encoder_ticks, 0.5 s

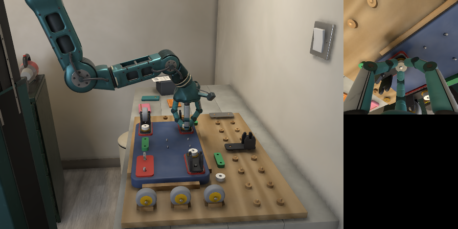R joints -21 8 93 8 -62 167, 465 162 876, 0 -1 -100, -84 -54 0, 18, tips 0 -16 151, 15 9 151, -17 10 151. Torso joints 788. Base. Camera 497 -789 1323, -8 91 -40, 100 8 -1
1808,2144,3104,2139,1342,3951,18,0,-16,151,15,9,151,-17,10,151,788,0,0,2048

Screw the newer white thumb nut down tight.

1805,2142,3108,2133,1339,3961,26,0,-21,151,18,11,152,-20,12,152,788,0,0,2048
